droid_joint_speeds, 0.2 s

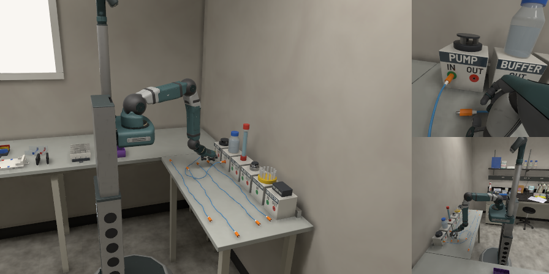R joints -21 74 103 -44 48, 569 231 31, 14 53 -84, 96 -27 -1, 14, tips 17 26 107, 17 68 108, 6 43 74. Torso joints 859. Camera -189 -1581 897, 35 87 -34, 93 -36 4

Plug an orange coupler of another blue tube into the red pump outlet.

[0.01, 0.02, -0.01, -0.04, -0.04, 0.85, 0.000, 0.000, 0.000, 0.000, 0.000, 0.000, 0.000, 0.000, 0.000, 0.000]
